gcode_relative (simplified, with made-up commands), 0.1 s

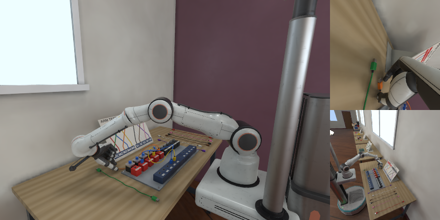R 719 125 20, -36 -54 -76, 83 -56 1, 24, tips 21 35 177, 21 99 178, 9 62 105, -14 57 94, -31 56 85. Base. Camera 6 700 533, 52 -83 -19, -85 -53 2

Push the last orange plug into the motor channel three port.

G91 G1 X-0.5 Y0.0 Z0.3 A0.1 B0.1 C-0.2 S23.7
